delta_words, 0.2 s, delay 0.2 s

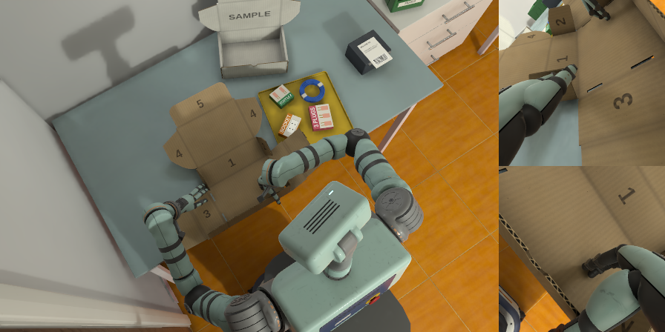R 39 1438 421, 30 88 -38, -53 48 70, 80, tips 13 -4 104, 17 89 104, 3 89 105. L -231 1432 371, 0 100 0, -57 0 -82, 25, tips 46 -87 63, 23 -120 82, 3 -129 86. Base. Camera 2256, -2 94 34, 100 2 0

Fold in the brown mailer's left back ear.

R right 1 down 5 near 1 tipnear 1 tipright 1 open 1t500500501i500500500m500507500 L right 48 down 6 away 17 tipnear 8 ccw 8 tipleft 5 open 1t500500500i499499499m501500501 B500500500
